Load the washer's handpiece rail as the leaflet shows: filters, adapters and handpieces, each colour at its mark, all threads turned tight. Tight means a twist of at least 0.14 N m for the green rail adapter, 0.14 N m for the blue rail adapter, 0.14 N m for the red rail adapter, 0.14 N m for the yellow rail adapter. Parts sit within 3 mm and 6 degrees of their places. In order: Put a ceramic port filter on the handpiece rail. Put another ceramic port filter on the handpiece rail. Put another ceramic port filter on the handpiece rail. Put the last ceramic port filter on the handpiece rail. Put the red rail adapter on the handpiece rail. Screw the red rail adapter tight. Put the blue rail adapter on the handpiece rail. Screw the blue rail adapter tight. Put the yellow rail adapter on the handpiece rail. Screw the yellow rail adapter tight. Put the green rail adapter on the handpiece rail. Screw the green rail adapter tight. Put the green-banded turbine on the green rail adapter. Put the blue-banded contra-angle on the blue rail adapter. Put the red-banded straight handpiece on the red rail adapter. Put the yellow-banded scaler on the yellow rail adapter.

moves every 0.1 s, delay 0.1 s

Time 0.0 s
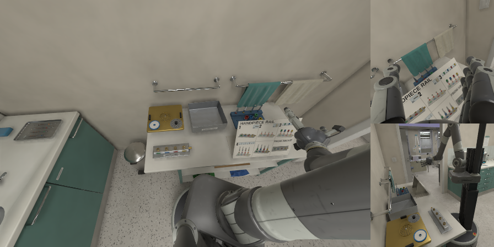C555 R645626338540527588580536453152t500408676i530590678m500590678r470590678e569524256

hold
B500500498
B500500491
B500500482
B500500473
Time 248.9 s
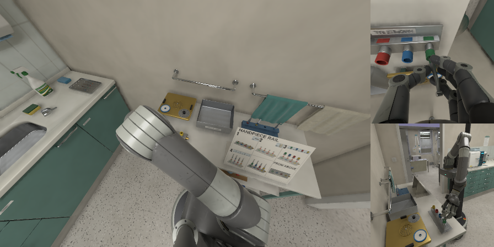C555 R447693380504581558406484529019t500483675i530506676m500525679r470508676e478562285

R494471480t500490501i500517502m500501499r500515502
R495464476m500496499r500508501
R502457472500499500500
R512453469499498500500
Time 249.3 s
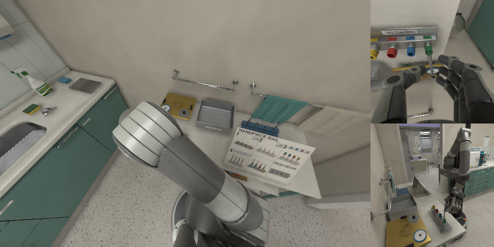C555 R446678370503581558406483528029t500473676i530523678m500525678r470523678e486550276

R530454472499498499500t500501500
R548459478499498499500r500501500
R560467485498497499500i500501500
R566473491498497499500
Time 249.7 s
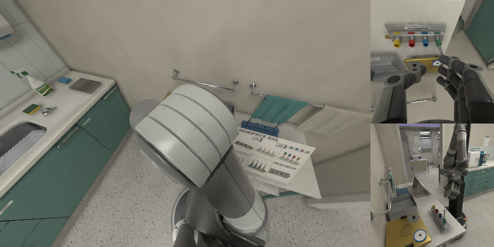C555 R464660361500582557404484524027t500474676i530523678m500524678r470524678e507532267

R569478496498497499500
R570483500498497499500
R571487503498496499500
R570490506498496499500
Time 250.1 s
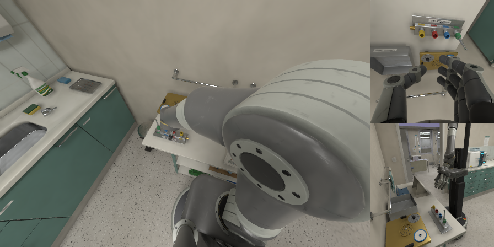C555 R490652360498583556403484519027t500474676i530524678m500524678r470524678e525525263

R557494506499497500500
R544497505499498499500
R538497505499498499500
R536497506
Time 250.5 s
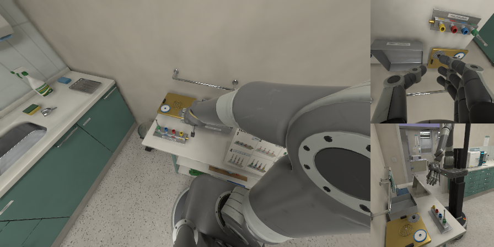C555 R516650362495584554402485514027t500474676i530524678m500524678r470524678e542522258

R531498505500499499500
R525499504499498499500
R523500505
R524500505500498500500
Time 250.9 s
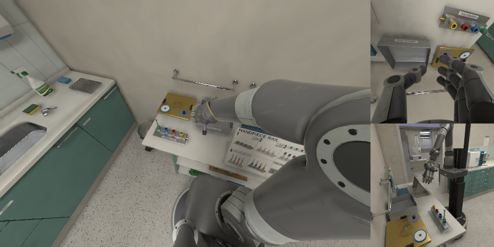C555 R528649364494585553402486513027t500474676i530524678m500524678r470524678e544522258

R524500504500498500500
R525500504499498499500
R525501505499498499500
R526502505
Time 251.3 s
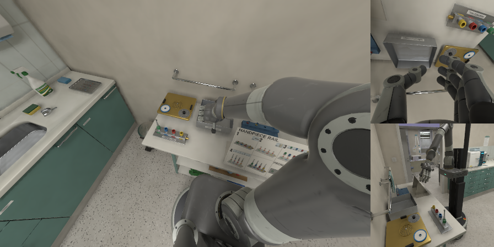C555 R538649366493585552401486510027t500474676i530524678m500524678r470524678e546522259

R527502505500498500500
R527501505
R528502505499498500500
R538504507499497499500e510502514
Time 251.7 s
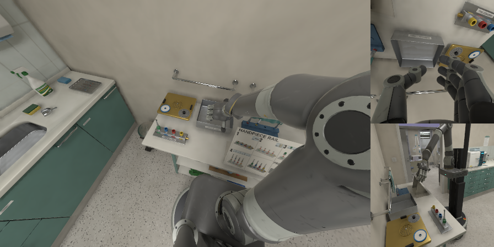C555 R550650368492585551401486507027t500474676i530524678m500524678r470524678e547523262

R550505510499496499500e514504520
R566507512499495499500e518507528
R576509514499495500500
R565510511499496500500
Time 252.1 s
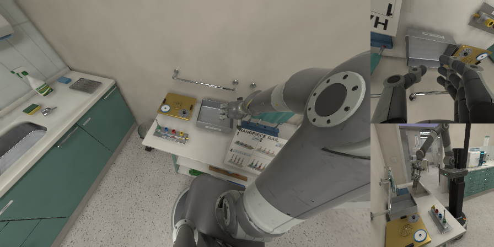C555 R575653373489586549401487502027t500474676i530524678m500524678r470524678e554525273

R546508506499497499500
R535506504500498499500
R533506505500498499500e519508513
R535507505e527508509
